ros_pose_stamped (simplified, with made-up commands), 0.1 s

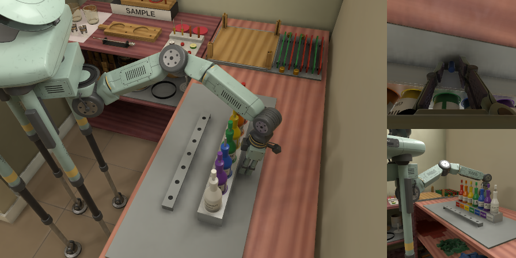R 778 -243 43, -17 4 -98, -24 -97 0, 33. Base. Camera 554 -883 981, 4 67 -74, 99 -10 -4
pose: {position: {x: 0.7781, y: -0.2430, z: 0.0429}, orientation: {x: -0.989, y: 0.119, z: 0.086, w: 0.011}}
gripper: {position: 0.0328}
base: {forward: 0.0000, left: 0.0000, turn_left: 0.000}

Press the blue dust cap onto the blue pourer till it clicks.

pose: {position: {x: 0.7781, y: -0.2430, z: 0.0349}, orientation: {x: -0.989, y: 0.119, z: 0.085, w: 0.010}}
base: {forward: -0.0001, left: 0.0001, turn_left: 0.000}
